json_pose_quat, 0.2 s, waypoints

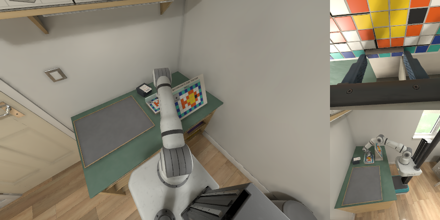R 557 -308 50, -49 0 -87, 1 -100 -1, 65. Base. Head -36 51. Camera -14 105 827, 51 -37 -78, -58 -81 0
{"arm": {"position": [0.557, -0.308, 0.050], "rotation": [0.002, -0.967, -0.004, 0.253], "gripper": 0.065}, "base": [0.000, 0.000, 0.000], "head": [-0.621, 0.890]}

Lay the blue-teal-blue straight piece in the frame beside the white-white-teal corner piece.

{"arm": {"position": [0.558, -0.307, 0.048], "rotation": [-0.002, -0.961, -0.003, 0.277], "gripper": 0.062}}
